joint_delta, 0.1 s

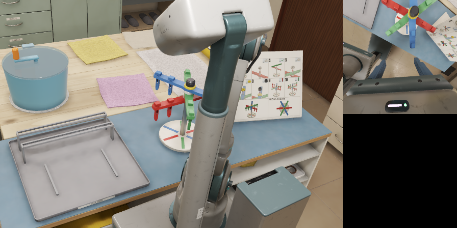R joints 50 2 8 104 0 73 -73, 355 -270 1231, 1 0 -100, 52 -86 0, 79. Torso joints 588. Base. Camera -497 534 1901, 65 -46 -60, -51 -85 10

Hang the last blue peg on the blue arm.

done
